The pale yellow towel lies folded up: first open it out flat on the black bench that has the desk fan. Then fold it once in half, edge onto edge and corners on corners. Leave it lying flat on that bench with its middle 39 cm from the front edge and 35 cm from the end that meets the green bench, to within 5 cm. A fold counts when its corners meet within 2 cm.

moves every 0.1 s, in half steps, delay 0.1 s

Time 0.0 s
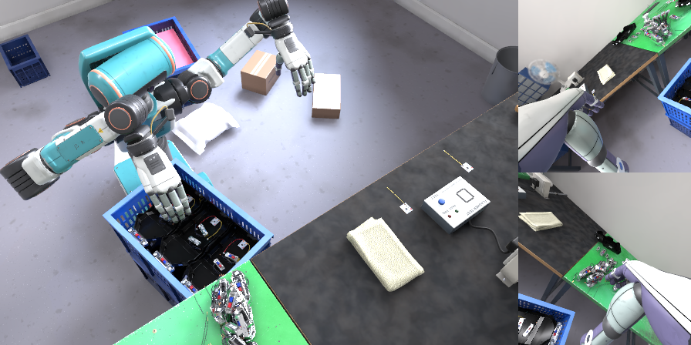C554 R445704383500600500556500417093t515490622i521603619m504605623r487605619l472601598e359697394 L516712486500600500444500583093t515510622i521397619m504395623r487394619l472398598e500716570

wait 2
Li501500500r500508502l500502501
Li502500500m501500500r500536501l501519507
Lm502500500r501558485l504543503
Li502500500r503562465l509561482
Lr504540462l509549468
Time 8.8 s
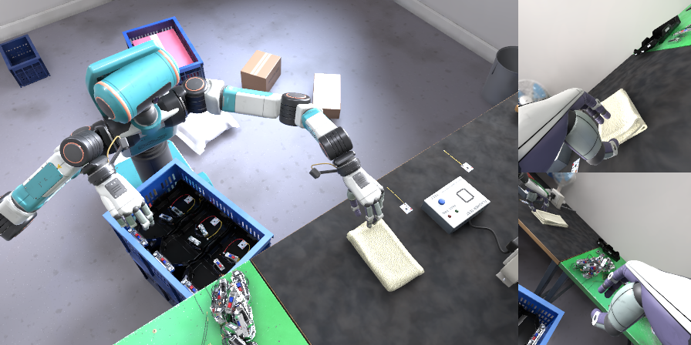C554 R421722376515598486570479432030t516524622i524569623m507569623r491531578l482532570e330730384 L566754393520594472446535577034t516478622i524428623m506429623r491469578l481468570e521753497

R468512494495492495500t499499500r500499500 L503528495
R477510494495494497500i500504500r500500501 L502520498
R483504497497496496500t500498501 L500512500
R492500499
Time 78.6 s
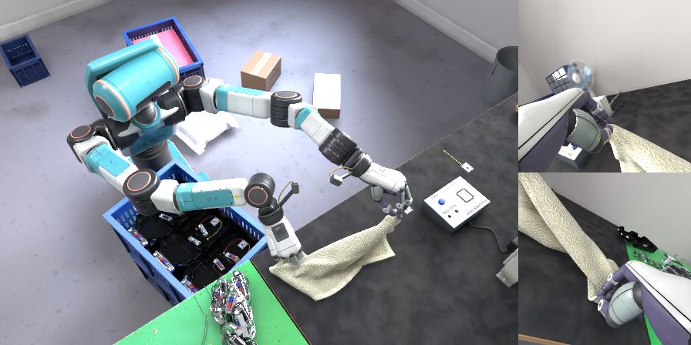C554 R517763372520598502535494407000t517547615i523558621m506557619r492529571l484530562e417734405 L579730384530584456413544524000t516457620i524442622m506443622r492472564l483469556e513735481

R500500498t500505499i499496500m500497499r500499496
R501500496t500506498i499495499m500496499r500499496
Ri499494499m500495499r500500496l500501499
R502498498t501506497l501501499
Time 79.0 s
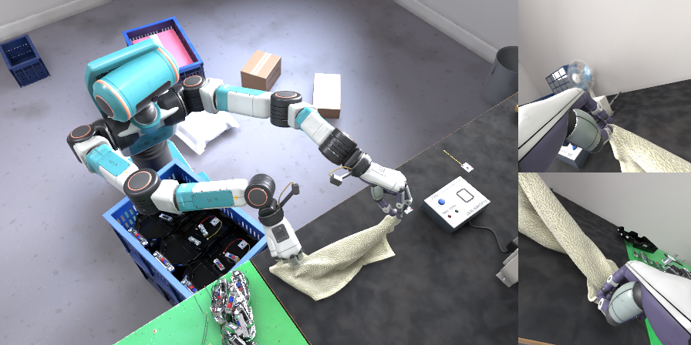C554 R517763371520598502535494407000t517548617i522557622m506555620r492528568l483530559e418734406 L579730384530584456414544524000t516457620i524442622m506443622r492472564l483469556e513735481

R501498496t501507497i499494498r500500497l501501499
Rt501509497i499493498m499495499r500500497l500501499
R499500496m499495498
hold
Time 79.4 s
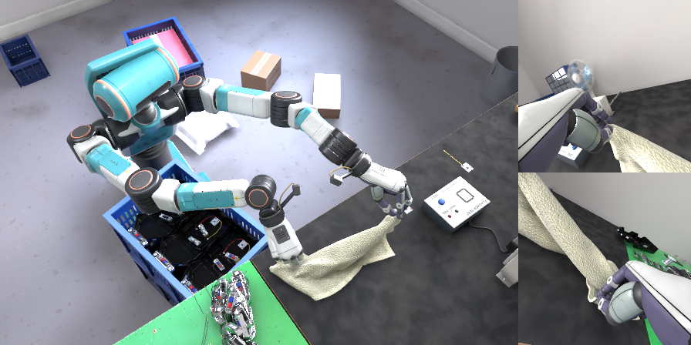C554 R517763371520598502535494407000t516548617i522556622m506553620r492528565l483531557e418734406 L579730384530584456413544524000t516457620i524442622m506443622r492472564l483469556e513735481

Rt501510496i499492498m500494498r500501498
hold
Ri499492497
R500500500t501511495i499491497m500494497
hold
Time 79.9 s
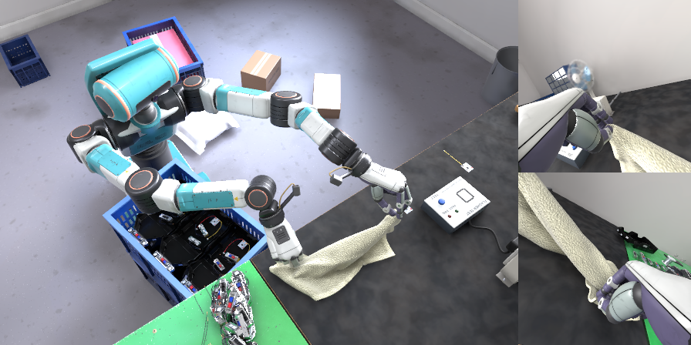C554 R517763370520598502535494407000t517548618i523556621m506552621r492529564l483531556e418734406 L579730384530584456414544524000t516457620i524442622m506443622r492472564l483469556e513735481

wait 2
R500496502498498500500t501511495
R500492502496496501500
R500484502492496499500
R500476502488494500500m499493497
